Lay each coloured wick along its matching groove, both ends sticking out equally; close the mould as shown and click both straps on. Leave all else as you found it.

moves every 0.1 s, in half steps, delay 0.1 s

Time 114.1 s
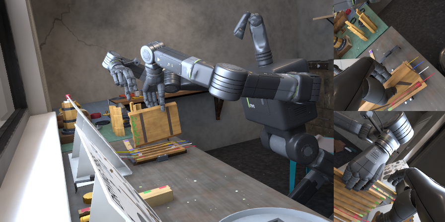C510 R461533538516590459534456417080t515500625i524594625m506594626r490540566l479539560e501532613 L489551534509597477528476407002t516465624i520446624m504449623r488449622l473448609e542525474

R516514477509500504500 L502516497479500492500
R515514476509500504500 L503512500483500493500
R514516478509500504500 L503508500488500496500
R514514481509500504500 L503504500492500497500
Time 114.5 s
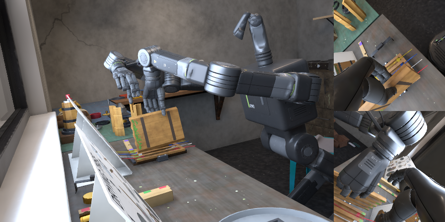C510 R463537534514593466535463414080t515500625i524594625m506594626r490540566l479539560e501532612 L489556533515591462526459412003t516465624i520446624m504449623r488449622l473448608e540523480

R513510482508500503500
R511506488
R506502495
hold
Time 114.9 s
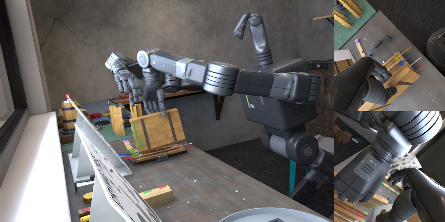C510 R465540530512595471536469412080t515500625i524594625m506594626r490540566l479539560e501532610 L489557533517590459525456414003t516465624i520446624m504449623r488449622l473448608e540523482

hold
hold
R505510496t500505500i500494500m500495500 L503500500499502502500t495460477m500502501r501507496
R509522494t500511500i500489500m500489500 L503502500497504500500
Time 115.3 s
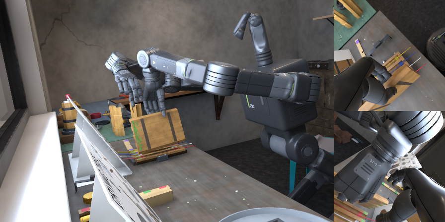C510 R465540530512595471535468412079t515500625i524594625m506594626r490540566l479539560e501532610 L489557533517590459525456414003t516465624i520446624m504449623r488449622l473448608e540523481

R510532493502500501500t500511500i500488500m500488500 L502504501497506500500
R509534491t500511500i500488500m500488500 L502506504497508500500
R510536490t500510500i500488500m500488500 L502506504494508501500
R511532491t500510500i500495500m500494500e500518507 L502506501494508501500
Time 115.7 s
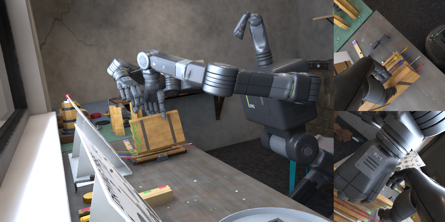C510 R466548528512595472536469412050t515513625i524578625m506579626r490540566l479539560e500537612 L489559533515589457521454413003t516465624i520446624m504448623r488448622l473448608e539524482

R509526494t500498500m500499500 L502506501496506499500
R506520495t501510498i499493499m500493498r500500499l500501499 L503506502496506499500
R506520492t500501500i500497500m500498500r500500501l500501500 L503506502
R506518492t500508499i500496499m500496499r500501500 L502504501497502500500
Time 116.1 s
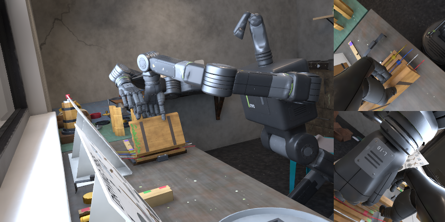C510 R467554527512595471536469412034t515522624i523571625m506571625r490540565l478539559e500540613 L489560533513587453516451414003t516465624i520446624m504448623r488448622l473448608e538524484

R506516492t500499500i500502500m500502500r500500501 L502504501
R506514492t500499500 L502502501
R508516493m500502501l501499500 L502502501
R508516493 L503502500m500501501r501509496l501503499
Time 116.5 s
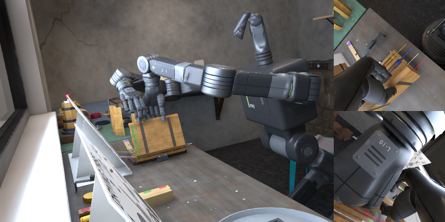C510 R468558525512595471536469412035t515522624i523572625m506572625r490540567l478540560e500543613 L488562534513587452516451414003t516465624i520446624m504448623r488448622l473448608e538525485

R505514494 L503504500497500500500
R504510495 L502502501
R504506498 L502500501i499521489r501506497l502503499
L503500500
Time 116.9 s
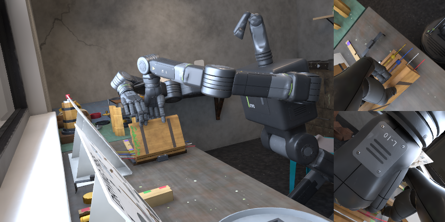C510 R469561524512595471536469412036t515521624i523572625m506573626r490540567l479539560e500545613 L488563534513586451516450415003t515465624i520446624m504448623r487449622l472448608e538525485

hold
Li499520490m500500502r502505497
Lt499470486i499515493r501504498l501502499
Lt498489496i500505498m500500501r500502499l500501500
Lt500501500i501500500m500499500r499500500l500499500
Li500498500r500499500l500498500
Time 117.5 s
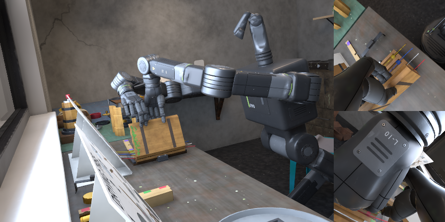C510 R469561524512595471536469412036t515521624i523572625m506573626r490540567l479539560e500545613 L488563534513586451516450415003t516466624i521446624m504449624r487449622l472448608e538525485

Lt499501500i500498500m500497500r500498500l500498500
Lt499501499i500497500m500497500r500497500l500497500
Lt499504500i500494501m500491501r500493500l499493500
Lt500509500i500486501m500486501r500483500l500485501
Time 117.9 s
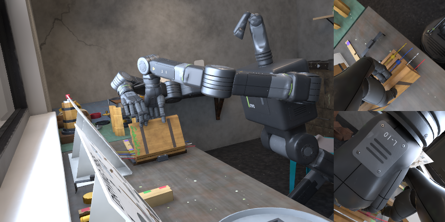C510 R469561524512595471536469412036t515521624i523572625m506573626r490540567l479539560e500545613 L488563534513586451516450415009t515468624i521443624m504445623r486446622l472445609e538525485

Lt500513500i500477500m500484501r500480500l500480501
Lt500515500i499470499m500482501r501480499l499483501
Lt500516501i500478500m500481501r501487500l500480500
Lt500517501i500486501m500481501r501484500l500481498
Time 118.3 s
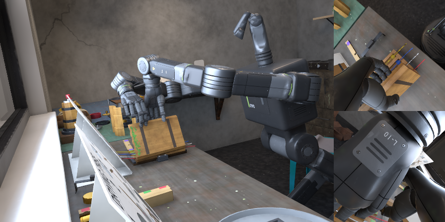C510 R469561524512595471536469412037t515521624i523572625m506573626r490540567l479539560e500545613 L488563534513586451516450415049t515484624i521415624m504424625r487422622l471423610e538525485

Rt500501500 Lt500517500i500491501m500482500r500482500l501484495
Lt500517499i500489500m500483500r500484499l501487494
Lt500511499i500493500r500488499l500492497
Rt500501500 Ll499493497
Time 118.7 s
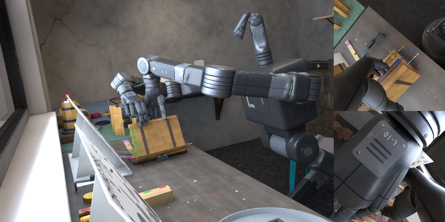C510 R469561524512595471536469412037t515521624i523572625m506573626r490540567l479539560e500545613 L488563534513586451516450415094t515508624i521397625m504399626r487400621l473402605e538525485

Rt500502500
hold
hold
L502498501
L503500502
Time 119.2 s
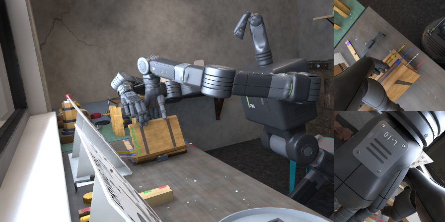C510 R469561524512595471536469412035t515522624i523572625m506573626r490540567l479539560e500545613 L488563534513586451516450415096t515509624i521398625m504397626r487397621l472398604e538525485

Rt500500501 L502500504
L501498506
L500484510502500501500
Rt500500499 L501466513508498503500
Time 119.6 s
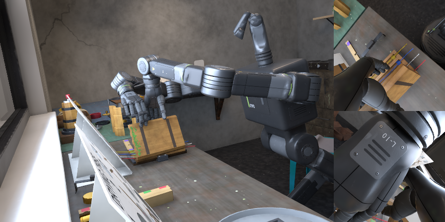C510 R469561524512595471536469412036t515521625i523572625m506573626r490540567l479539560e500545613 L488563535513586451516450415096t515509624i521398625m504397626r487397621l472398604e537526486

L502454514517494507500e505482494
L506448509525490510500e513484472
L508448503529488511500
L511454495529484511500
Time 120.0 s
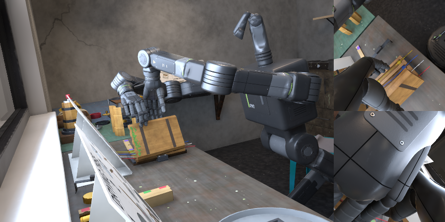C510 R469561524512595471536469412036t515521624i523572625m506573626r490540567l479539560e500545613 L488554538510593464523463410096t515509624i521398625m504397626r487397621l472398604e540522481

L515474479521476508500
L523492462516468505500
L526502454513466502500
L526504450510464503500
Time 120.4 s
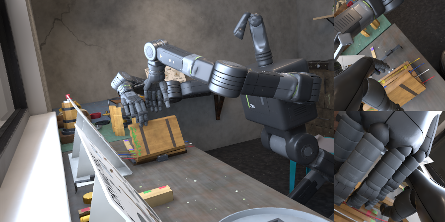C510 R469561524512595471536469412036t515521624i523572625m506573626r490540567l479539560e500545613 L491550535510597479539477411096t515509624i521398625m504397626r487397621l472398604e544524471

L525506449510464503500
L526506450510464503500e548506438
L525506452509466501500e548506444
Rt500501500 L524506453509466501500
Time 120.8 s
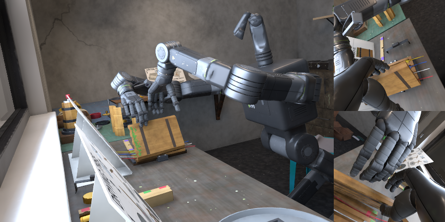C510 R469561524512595471536469412036t515521624i523572625m506573626r490540567l479539560e500545613 L496551523512599491564486425096t515509624i521398625m504397626r487397621l472398604e556527454

L517512460510466503500
L511518468510464503500
L503526480509464501500
L495530489509466501500
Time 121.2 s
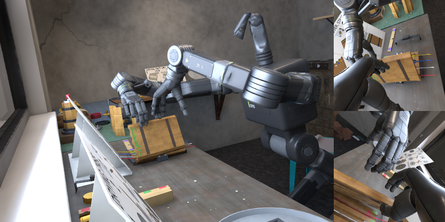C510 R469561524512595471536469412036t515521624i523572625m506573626r490540567l479539560e500545613 L499555515511599502582492443096t515509624i521398625m504397626r487397621l472398604e564530445

L492534494510466503500
L490536493510466503500
L490534493509466501500
L493536492509464501500e511512491
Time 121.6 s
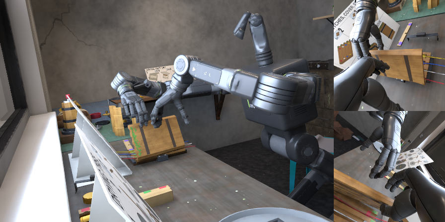C510 R469561524512595471536469412036t515521624i523572625m506573626r490540567l479539560e500545613 L497563514508599512594496466096t515509624i521398625m504397626r487397621l472398604e567534443

L493536492510464503500e511512491
L492534494510464503500e508514493
R506498502 L490536493510466503500
R509496504 L492534494509466504500
